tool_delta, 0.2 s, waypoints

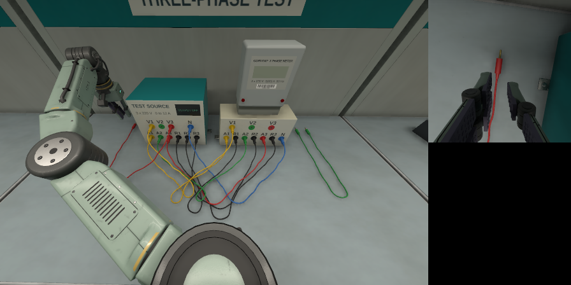R -417 383 561, -2 98 20, 99 -1 11, 19. Base. Head 0 46. Camera 486, 0 72 70, 100 0 0

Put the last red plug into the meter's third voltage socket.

R514497507501501499500 B500500500 E498500
